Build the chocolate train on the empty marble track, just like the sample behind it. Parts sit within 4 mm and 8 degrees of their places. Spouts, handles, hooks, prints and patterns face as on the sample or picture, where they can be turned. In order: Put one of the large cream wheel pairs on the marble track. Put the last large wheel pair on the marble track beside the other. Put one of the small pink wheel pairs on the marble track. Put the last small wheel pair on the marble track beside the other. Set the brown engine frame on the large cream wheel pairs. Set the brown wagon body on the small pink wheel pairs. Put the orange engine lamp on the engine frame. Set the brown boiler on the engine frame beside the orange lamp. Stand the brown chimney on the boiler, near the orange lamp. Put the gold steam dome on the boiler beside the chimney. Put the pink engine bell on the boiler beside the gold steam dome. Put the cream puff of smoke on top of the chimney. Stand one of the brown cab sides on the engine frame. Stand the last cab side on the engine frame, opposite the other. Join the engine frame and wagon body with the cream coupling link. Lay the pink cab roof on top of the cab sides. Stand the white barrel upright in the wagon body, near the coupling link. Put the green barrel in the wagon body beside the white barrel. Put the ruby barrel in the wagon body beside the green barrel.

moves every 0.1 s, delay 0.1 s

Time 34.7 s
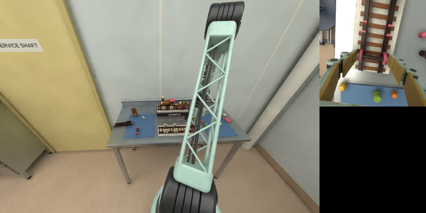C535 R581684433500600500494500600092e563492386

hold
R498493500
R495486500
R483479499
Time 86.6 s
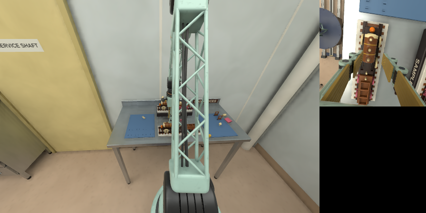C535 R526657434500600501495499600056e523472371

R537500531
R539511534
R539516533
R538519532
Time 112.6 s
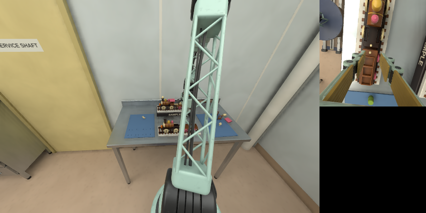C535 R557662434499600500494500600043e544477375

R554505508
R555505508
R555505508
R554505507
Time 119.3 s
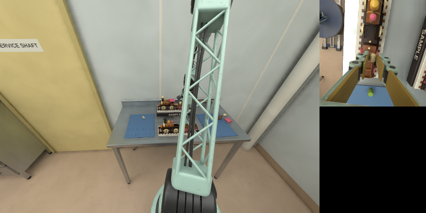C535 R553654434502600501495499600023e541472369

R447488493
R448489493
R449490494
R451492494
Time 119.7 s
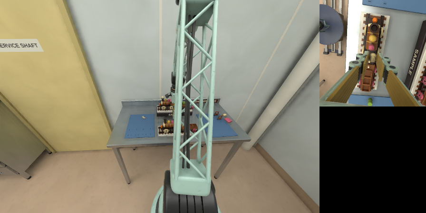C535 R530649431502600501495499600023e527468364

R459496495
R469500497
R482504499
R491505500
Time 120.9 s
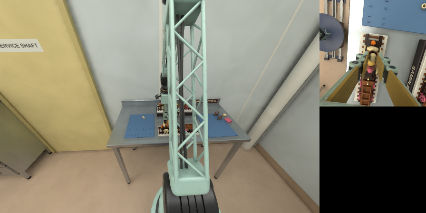C535 R512651429500600500495500600023e516467363

R500508500
R500505500
hold
hold
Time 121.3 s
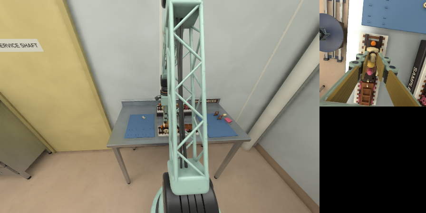C535 R512654429500600500495500600023e516469366

R500500500
hold
R500501500500500500515
hold
R500500500
hold
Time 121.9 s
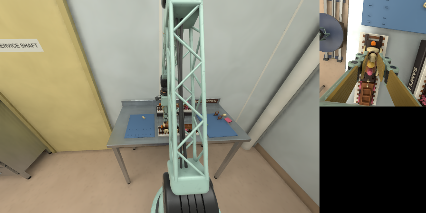C535 R512654429500600500495500600033e516469366

hold
hold
R502493500
R505486501
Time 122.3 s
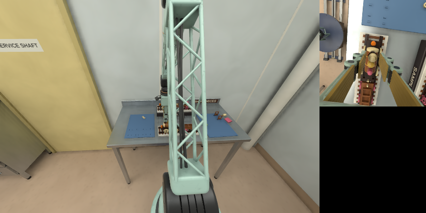C535 R513654429500600500495500600039e516469366

R517481504
R531482509
R543488512
R549495514
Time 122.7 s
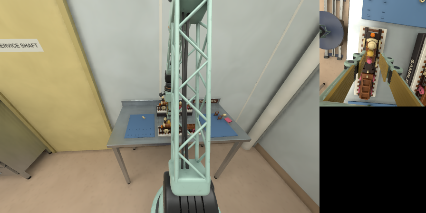C535 R522646432499600501495499600039e521466362

R552502515500499499500
R553506514
R552508514
R552508515
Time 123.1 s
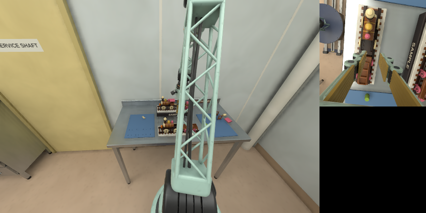C535 R545647438498600500494500600039e533469365

R552508515
R553508514
R553508514
R552508515501499498500
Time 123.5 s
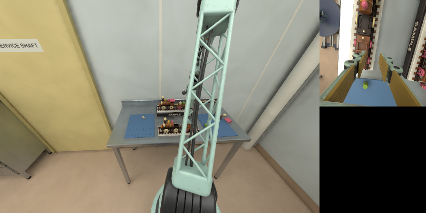C535 R568650444498600500494500600039e547474371

R552508514
R552508514
R552509514
R552509515
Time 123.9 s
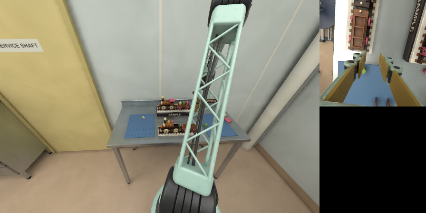C535 R591653451498600500493500600039e560482375

R553508515
R553508515
R552508515501499498500
R552509515
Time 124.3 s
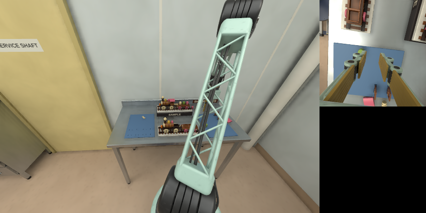C535 R614656457498600499492500600039e574490380

R552509514
R553509515
R553510515
R552511515
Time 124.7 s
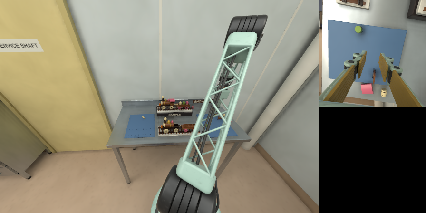C535 R637659463498600499492501600039e587502384

R549513514
R545515513501499498500
R536517511
R526517508
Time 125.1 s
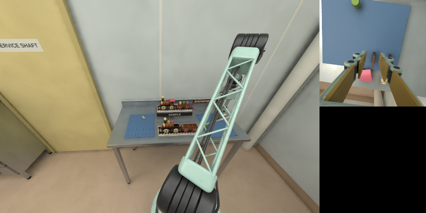C535 R658665469498600499491501600039e600516388

R514514505
R505510502
R501506501
R500501501501500498500
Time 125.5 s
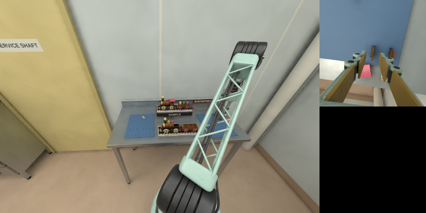C535 R663670470499600499491500600039e605523390

hold
R499500500
R499502500500500500483
R500507500
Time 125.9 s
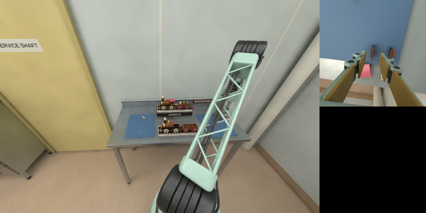C535 R663670471500600500491500600039e604522390

R500515500
R500522500
R500524500
R500519500
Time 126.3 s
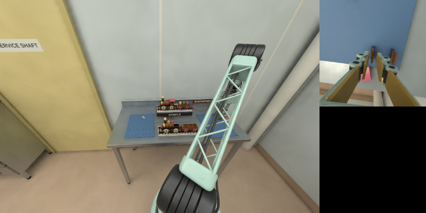C535 R663677471500600500491500600022e605526392

R500511500
R500503500
hold
hold
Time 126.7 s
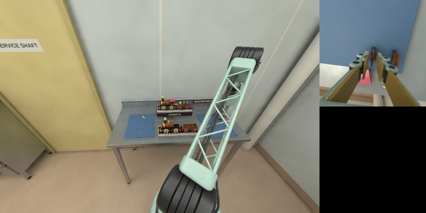C535 R663682471500600500491500600022e606529393

hold
R500500500500500500478
hold
hold
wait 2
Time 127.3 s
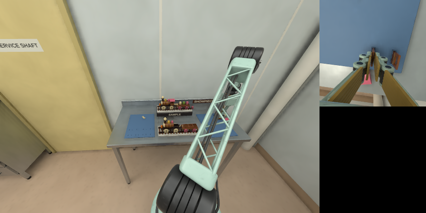C535 R663682471500600500491500600005e606529393

hold
hold
hold
R500493500
R498485499
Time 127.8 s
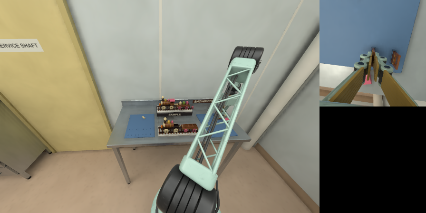C535 R663682471500600500491500600005e606529393

R488480495
R476480491
R462483486
R453485483
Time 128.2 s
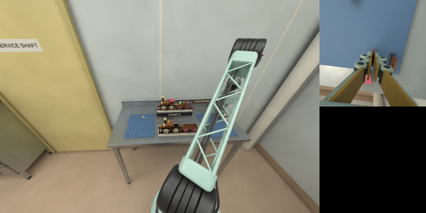C535 R656673468501600501491499600005e602520390

R449488482
R448490482
R448492481498501502500
R449492481
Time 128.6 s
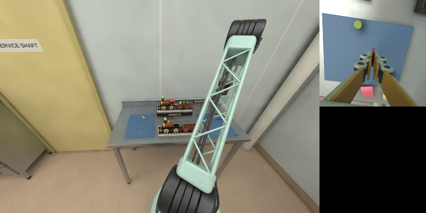C535 R634668460502600502491498600005e589505386

R449492481
R448492482
R449493482
R449492481
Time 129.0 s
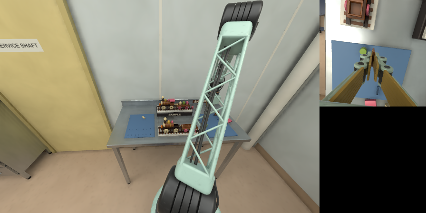C535 R611665451502600502492499600005e576493381

R449492481498501502500
R448492482
R448493482
R448493482
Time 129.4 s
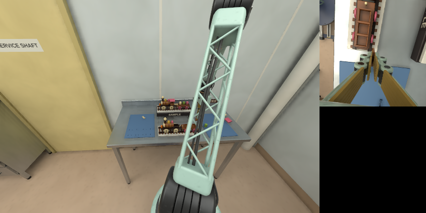C535 R588661443502600501493499600005e562483377

R449492481
R449492482
R448494482499501502500
R448496482
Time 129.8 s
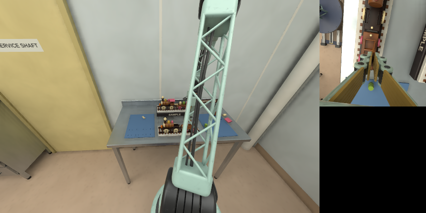C535 R566658435502600501493499600005e549476372

R450499482
R454504484
R463510488
R474514491
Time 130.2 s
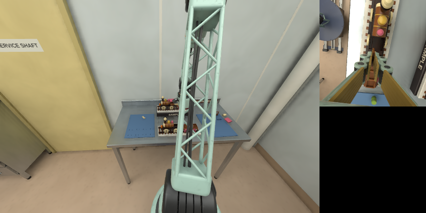C535 R545658427502600501494499600005e536471368

R487513496
R496510499
R499505500
hold
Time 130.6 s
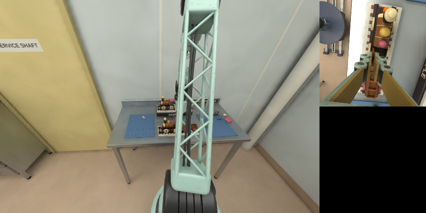C535 R540663425500600500494500600005e532473372

hold
hold
R500505500
R500508500
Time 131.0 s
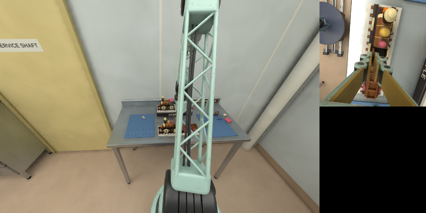C535 R539664425500600500494500600005e533474372

R500510501500501500500
R500508500
R500507500
R500505500
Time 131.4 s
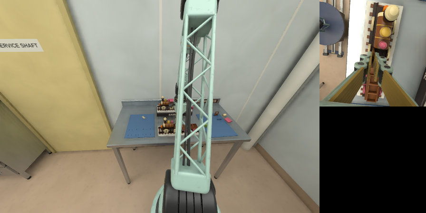C535 R539668425500600500495500600005e533476375

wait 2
R500500500
hold
R500500500500500500516
hold
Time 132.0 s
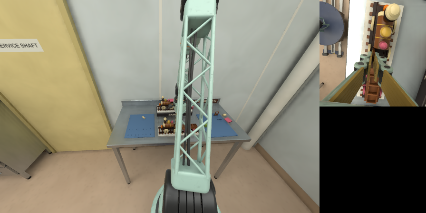C535 R539668425500600500495500600005e533477376

hold
hold
hold
hold
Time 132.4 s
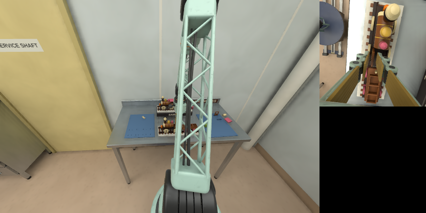C535 R539668425500600500495500600022e533477376

hold
hold
hold
hold
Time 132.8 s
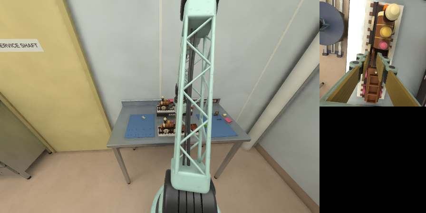C535 R539668425500600500495500600022e533477376

hold
hold
hold
hold
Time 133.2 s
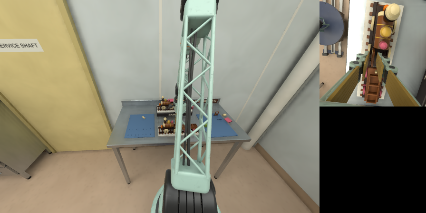C535 R539668425500600500495500600022e533477376

hold
hold
hold
hold
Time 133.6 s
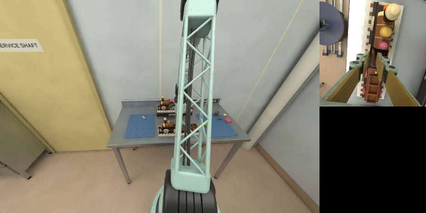C535 R539668425500600500495500600022e533477376

R501494500
R503486501
R510477505
R519473510
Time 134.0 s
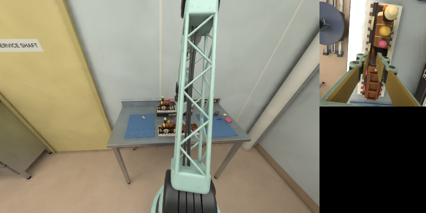C535 R541664426500600500495500600022e533475374

R531477516499499500500
R541485521
R547495524
R548500524
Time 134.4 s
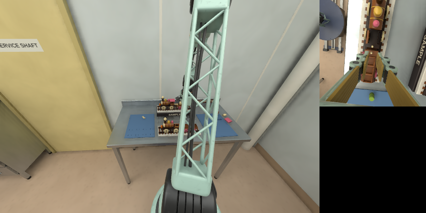C535 R555655433499600500494500600022e540472369

R547504524
R547505524
R548506523
R548506524501499498500
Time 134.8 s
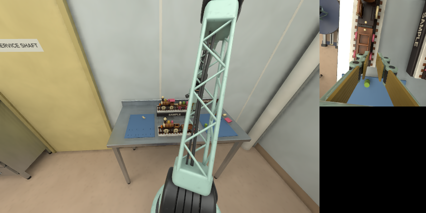C535 R576656444499600499494501600022e552479375

R547506524
R547506524
R548506524
R548506524
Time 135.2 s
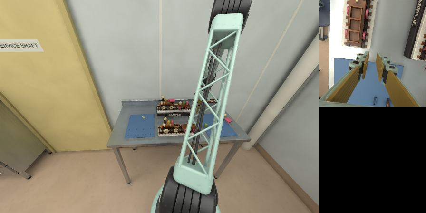C535 R596659454499600498493502600022e564487381

R547506524
R547506524502499498500
R547506524
R547506524
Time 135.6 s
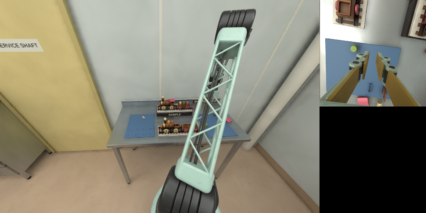C535 R617661465499600499492501600022e576497386

R547507525
R548507525
R548507524
R547508523
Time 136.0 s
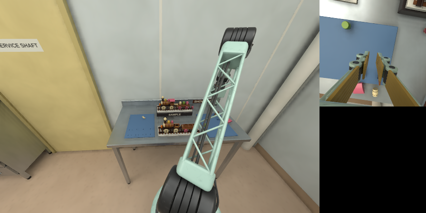C535 R638663476499600498492501600022e587511392

R544510523502499499500
R541511522
R534511518
R525511513
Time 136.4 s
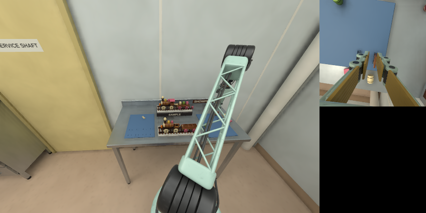C535 R656667485498600499491501600022e599527397

R515510507
R506508504
R501505502501500498500
R500502501
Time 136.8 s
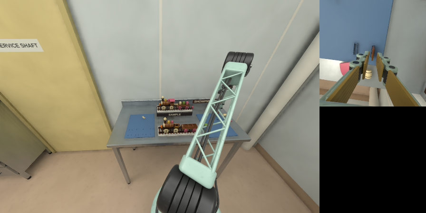C535 R662670488499600500491500600022e603536399

hold
hold
R500507500
R500515500
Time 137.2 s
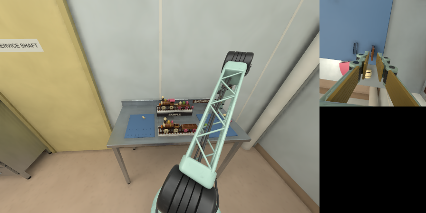C535 R662670488500600500491500600022e603535399

R500523500
R500524500
R500518500
R500511499
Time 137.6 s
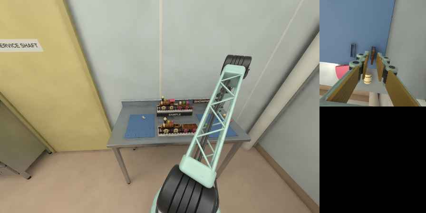C535 R662680488500600500491500600022e604540401

hold
hold
hold
R500500500
